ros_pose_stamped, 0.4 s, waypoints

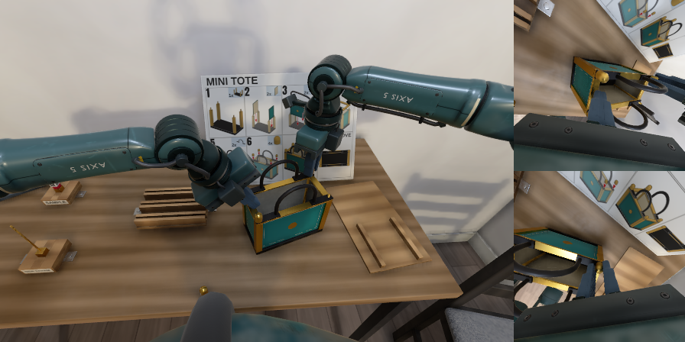R 498 -198 142, 0 0 -100, 71 -71 0, 14. L 427 -53 137, 12 -51 -85, 19 -83 52, 0. Base. Head -9 43. Camera 111 -13 522, 72 -11 -69, -15 -99 0
right_pose: {position: {x: 0.4984, y: -0.1980, z: 0.1423}, orientation: {x: -0.924, y: -0.383, z: -0.001, w: 0.000}}
right_gripper: {position: 0.0144}
left_pose: {position: {x: 0.4266, y: -0.0532, z: 0.1365}, orientation: {x: 0.957, y: 0.106, z: 0.030, w: 0.269}}
left_gripper: {position: 0.0000}
base: {forward: 0.0000, left: 0.0000, turn_left: 0.000}
head: {pan: -0.154, tilt: 0.758}

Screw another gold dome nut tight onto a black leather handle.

right_pose: {position: {x: 0.4982, y: -0.1980, z: 0.1426}, orientation: {x: -0.998, y: 0.064, z: -0.001, w: 0.000}}
right_gripper: {position: 0.0000}
left_pose: {position: {x: 0.4266, y: -0.0530, z: 0.1325}, orientation: {x: 0.957, y: 0.107, z: 0.030, w: 0.266}}
left_gripper: {position: 0.0004}
base: {forward: -0.0001, left: 0.0001, turn_left: 0.000}
head: {pan: -0.155, tilt: 0.758}
